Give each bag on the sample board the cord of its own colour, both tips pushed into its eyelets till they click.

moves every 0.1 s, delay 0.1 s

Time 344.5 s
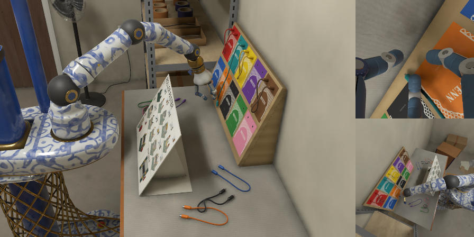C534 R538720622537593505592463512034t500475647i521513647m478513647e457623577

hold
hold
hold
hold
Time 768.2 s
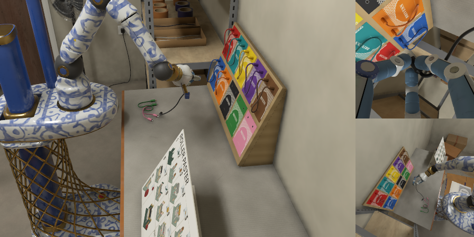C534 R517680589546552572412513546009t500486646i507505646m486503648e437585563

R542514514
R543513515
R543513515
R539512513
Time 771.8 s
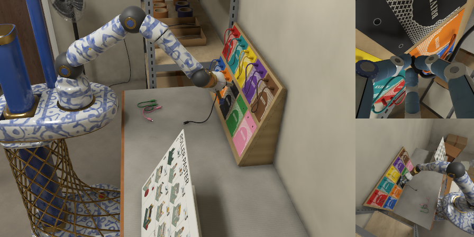C534 R551692599546552572413514546009t500486646i507505646m486503648e460607566

hold
hold
hold
hold
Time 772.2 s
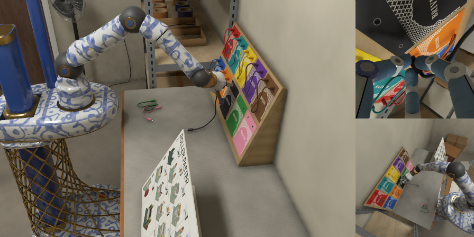C534 R551692599546552572413514546009t500486646i507505646m486503648e460607566

hold
hold
hold
hold
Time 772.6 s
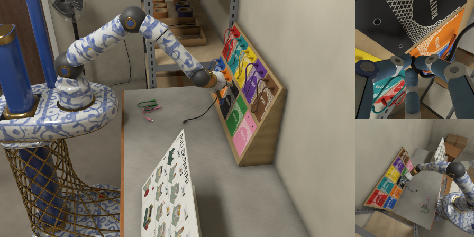C534 R551692599546552572413514546009t500486646i507505646m486503648e460607566

hold
hold
hold
hold
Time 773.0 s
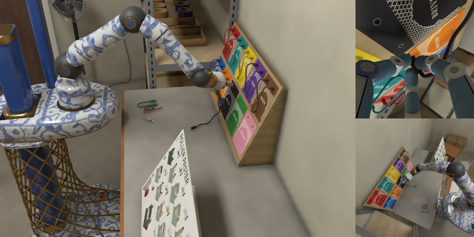C534 R551692599546552572413514546009t500486646i507505646m486503648e460607566

hold
hold
hold
hold
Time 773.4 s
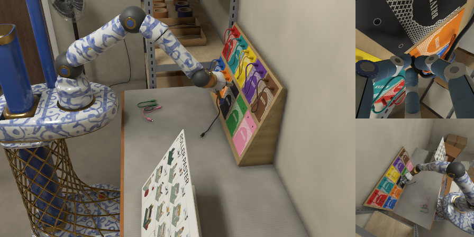C534 R551692599546552572413514546009t500486646i507505646m486503648e460607566

hold
hold
hold
hold
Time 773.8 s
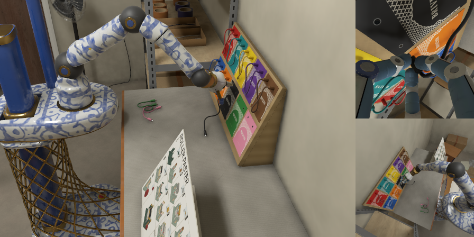C534 R551692599546552572413514546009t500486646i507505646m486503648e460607566

hold
hold
hold
hold
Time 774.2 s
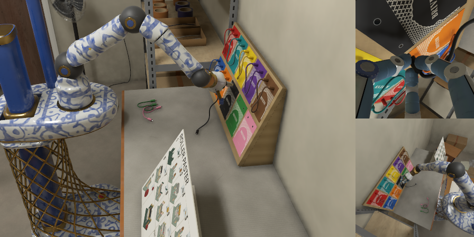C534 R551692599546552572413514546009t500486646i507505646m486503648e460607566

hold
hold
hold
hold
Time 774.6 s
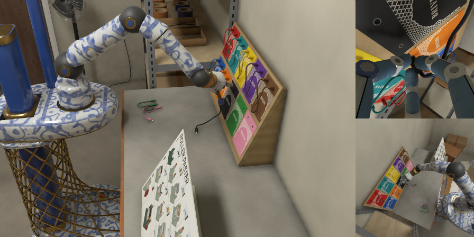C534 R551692599546552572413514546009t500486646i507505646m486503648e460607566

hold
hold
hold
hold
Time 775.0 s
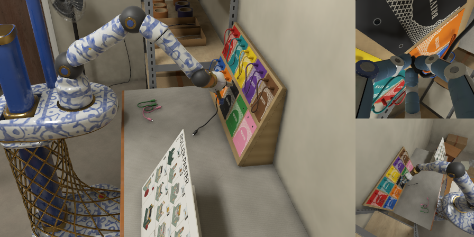C534 R551692599546552572413514546009t500486646i507505646m486503648e460607566

hold
hold
hold
R503500500500499500500
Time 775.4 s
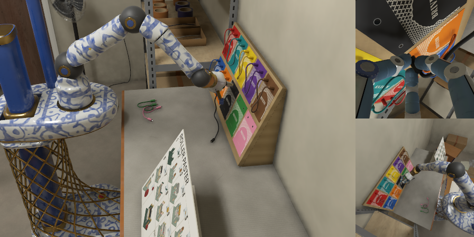C534 R551692599546552572413514546009t500486646i507505646m486503648e460607566

R506501500500499501500
R506502500
R505502499
R504501499
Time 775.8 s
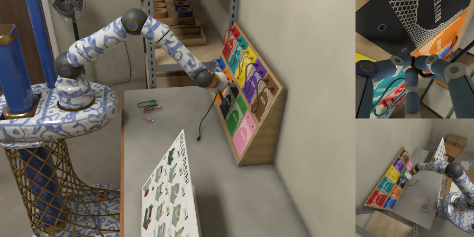C534 R553692599545552572412513546009t500486646i507505646m486503648e462609566

R502500500500500500500
hold
R499500500
hold
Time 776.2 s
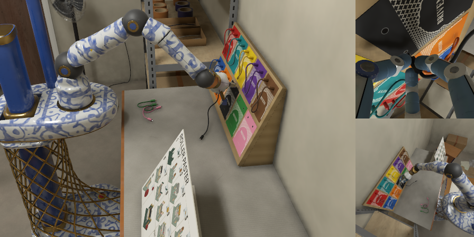C534 R554692599545553572412513546009t500486646i507505646m486503648e462610566

hold
hold
hold
R502500500
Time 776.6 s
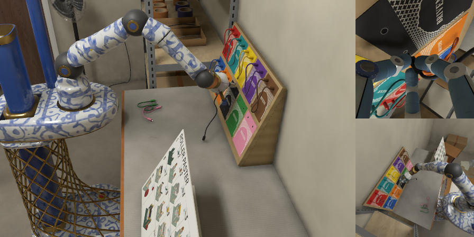C534 R554693599545553572412513546009t500486646i507505646m486503648e462610566

R503500501
R503501502
R503501502
R503501503
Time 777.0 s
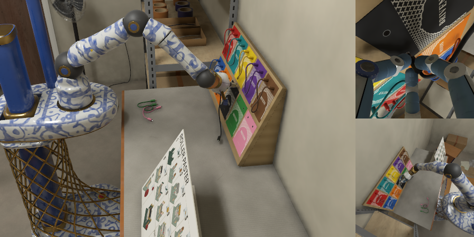C534 R555693599545553572412513546009t500486646i507505646m486503648e463611566

R502500503
R502500502
R502501501
hold
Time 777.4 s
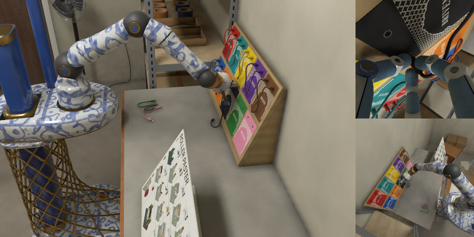C534 R556693600545552572412513545009t500486646i507505646m485504648e463611566

R501500500
hold
hold
hold
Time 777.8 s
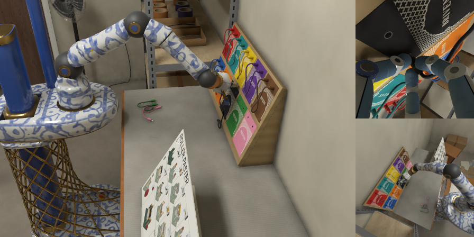C534 R556693600545552572412513545009t500486646i507505646m485504648e464612566

hold
hold
hold
hold
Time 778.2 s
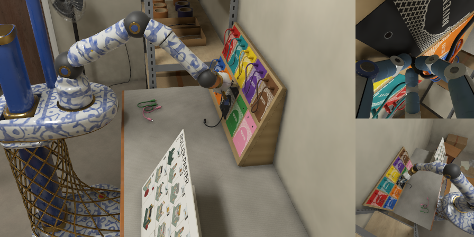C534 R556693600545552572412513546009t500486646i507505646m485504648e464612566

hold
hold
hold
hold
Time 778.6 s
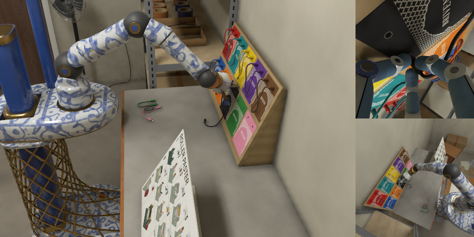C534 R556693600545552572412513546009t500486646i507505646m485504648e464612566

hold
hold
hold
hold
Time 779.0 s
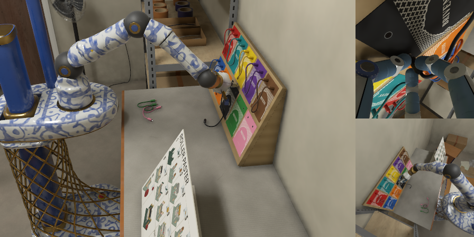C534 R556693600545552572412513546009t500486646i507505646m485504648e464612566

R501501501
R502502502
R503501501
R503500500
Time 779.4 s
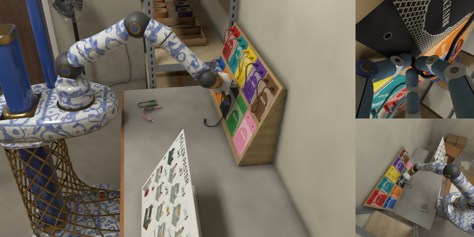C534 R556693600545552572412513545009t500486646i507506646m485504648e464612566

R503501500
R502502500
hold
R501503500
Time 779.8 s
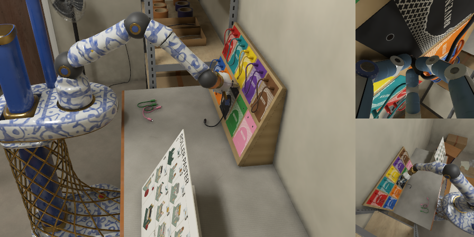C534 R557693600545552572412513545010t500486646i506506646m485505648e464613566

R501502501
R502501501
hold
hold
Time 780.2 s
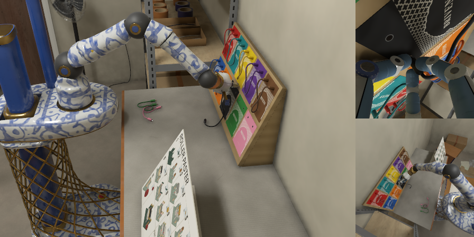C534 R557694600545552572412513545010t500486646i506506646m485505648e464613566

Ri490497495m510498496
Ri497499499m504499499
Ri501500500m499500500
Rt500498500i501501500m499501500
Rt500497500i502501499m499501499
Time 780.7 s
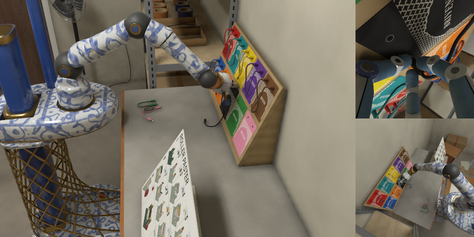C534 R557694600545552572412513546011t500487646i507507647m483505648e464613566

Rt500495501m499501500
Rt500493501i503502500m497502500
Rt500492502
Rt500491502
Rt500491503
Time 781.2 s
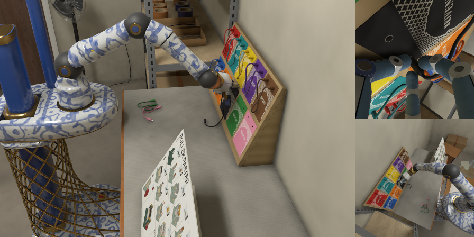C534 R557694600545552572412513545016t500486645i510509646m481507648e464613566

R501500500500501499500t500490503
R500499501497509494500
R498498503495519489500t500489504
R495499505493523488500t500489504
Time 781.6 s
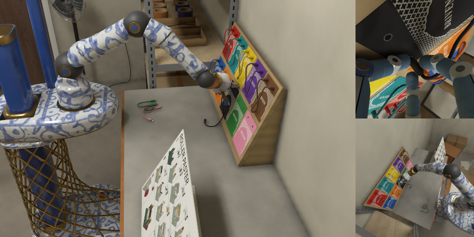C534 R557694601551552569415517550018t500484644i511509646m480507648e462610567

R494501506492524488500t500490504
R495502506492524488500
R496503505492525487500t500497501
R497501502494519490500t500503499i501500499m501500499
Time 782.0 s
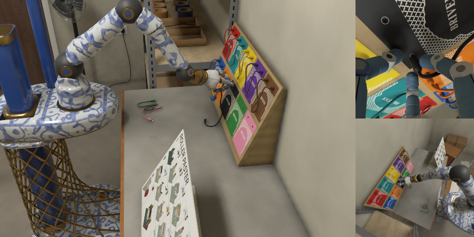C534 R555694602580545541442536573026t500473649i511509647m480508648e456601577

R498500499497509495500t500508498i504500500m503501499
Rt500508498m503501499
R500500500499501500500m503501500
Rm502500499
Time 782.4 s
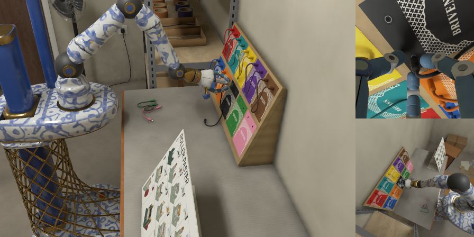C534 R555694602589539525459545579022t500479647i514509646m482508647e455601587

hold
hold
Rm501501500
hold
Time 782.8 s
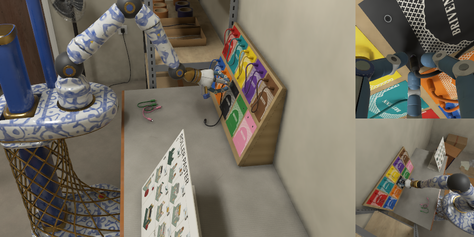C534 R554694602589539524459545579020t500481647i515509646m484508646e455601588

hold
hold
hold
hold
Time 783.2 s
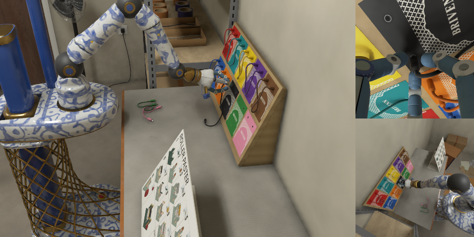C534 R554694602589539524459545579020t500481647i515509646m485509647e455601588

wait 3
Rt500503500i498498500m502498500
Rt500505500i496497500m504497500
Rt500505500m504497500
Rt500505500i496497500m505497500
Rt500502499i497498498m503498498
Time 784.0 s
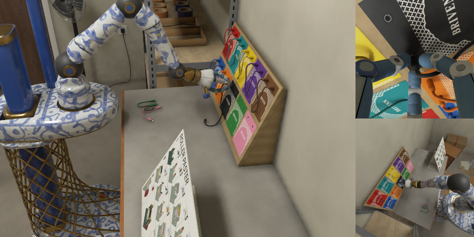C534 R554694602589539524459545579013t500486647i512507647m487507647e455601588

Rt500507497i491495495m509495495
Rt500511494i485492491m515492491
Rt500512494i484491491m516491491
hold
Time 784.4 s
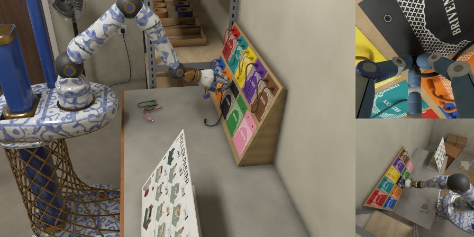C534 R555694602589539524459545579007t500489646i510505646m489506646e455601588

Rt500509495i488493493m512493493
Rt500509496
R502500500
R503501500i488494493
R504501500t500510495i487493492m513493492
